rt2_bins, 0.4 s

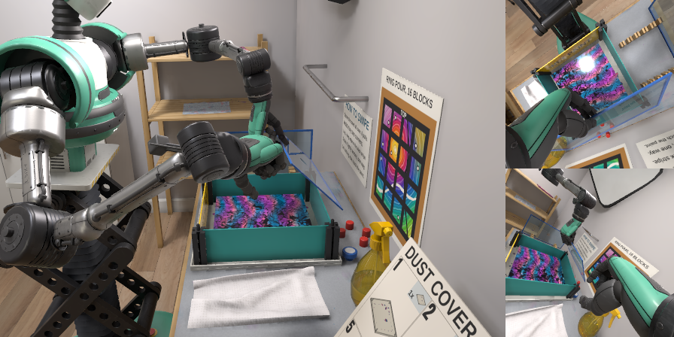R 448 -349 299, 24 41 -88, 44 76 47, 17, tips 15 24 124, 16 69 126, 7 44 74, -10 40 66, -21 39 60. L 527 -23 257, 74 10 -67, 66 7 75, 0, tips 15 -42 124, 24 -53 126, 6 -54 125, -10 -43 56, -22 -42 51. Base. Camera 414 -1032 613, 3 92 -39, 100 -4 -2

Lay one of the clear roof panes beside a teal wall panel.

0 128 128 128 128 128 128 210 128 128 128 128 128 128 128 128 128 128 128 128 128 128 128 128 120 116 132 124 120 255 128 128 128 128 128 128 128 128 128 128 128 128 128 128 128 128 128 128
